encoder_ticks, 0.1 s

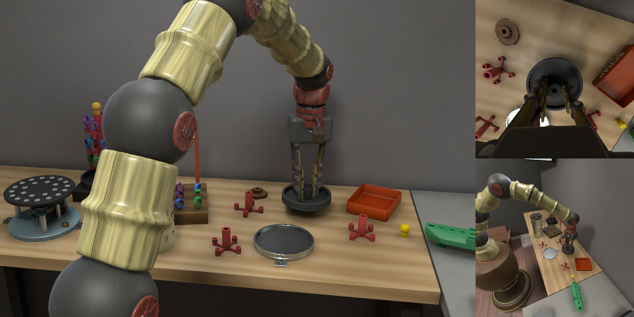R joints 37 29 15 77 0 58 -37, 575 -408 63, 1 -1 -100, -1 -100 0, 26. Torso joints 124. Base. Camera -527 -82 606, 91 -14 -38, -15 -99 0
2469,2380,2220,2920,2051,2709,1629,26,124,0,0,2048

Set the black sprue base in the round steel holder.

2471,2301,2244,3006,2051,2684,1626,21,124,0,0,2048
